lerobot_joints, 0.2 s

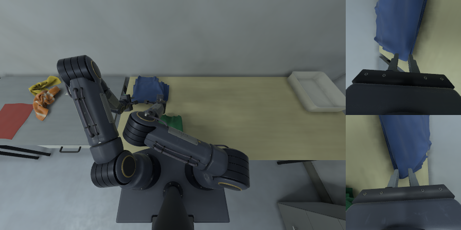R joints -71 93 -50 93 -16 -12 -3, 552 103 89, 72 12 -68, 69 -12 71, 26. L joints 6 54 -26 110 -37 -38 -67, 551 305 89, 72 -10 -69, -69 -10 -71, 26. Torso joints 579. Base. Head 0 62. Camera 37 2 814, 47 0 -88, 0 -100 0
{"right_j1.pos": -70.5, "right_j2.pos": 92.7, "right_j3.pos": -50.2, "right_j4.pos": 92.8, "right_j5.pos": -16.0, "right_j6.pos": -12.4, "right_j7.pos": -2.6, "right_grip.pos": 23, "left_j1.pos": 5.7, "left_j2.pos": 53.7, "left_j3.pos": -25.7, "left_j4.pos": 110.0, "left_j5.pos": -36.5, "left_j6.pos": -37.5, "left_j7.pos": -67.2, "left_grip.pos": 24, "t1.pos": 578.9, "forward.pos": 0.0, "left.pos": 0.0, "turn_left.pos": 0.0, "pan.pos": -0.1, "tilt.pos": 61.9}

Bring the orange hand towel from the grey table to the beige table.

{"right_j1.pos": -71.0, "right_j2.pos": 87.9, "right_j3.pos": -48.4, "right_j4.pos": 95.5, "right_j5.pos": -18.3, "right_j6.pos": -10.8, "right_j7.pos": -3.6, "right_grip.pos": 23, "left_j1.pos": 4.9, "left_j2.pos": 49.5, "left_j3.pos": -25.9, "left_j4.pos": 112.9, "left_j5.pos": -38.6, "left_j6.pos": -34.6, "left_j7.pos": -66.2, "left_grip.pos": 24, "t1.pos": 578.8, "forward.pos": 0.0, "left.pos": 0.1, "turn_left.pos": 0.0, "pan.pos": -0.1, "tilt.pos": 61.9}
